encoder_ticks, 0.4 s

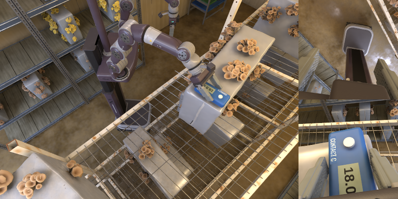R joints 26 23 -5 76 -15 34 -162, 582 -475 1578, 64 -47 -61, -58 -81 0, 68. L joints 0 11 1 115 0 54 0, 395 188 1364, 0 0 -100, 0 -100 0, 94. Torso joints 992. Camera 354 -888 2235, -7 48 -87, 100 9 -3
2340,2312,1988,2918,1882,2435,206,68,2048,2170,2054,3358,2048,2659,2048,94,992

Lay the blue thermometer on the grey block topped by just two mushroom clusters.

2341,2311,1991,2924,1882,2430,208,90,2048,2171,2054,3357,2048,2659,2048,94,992
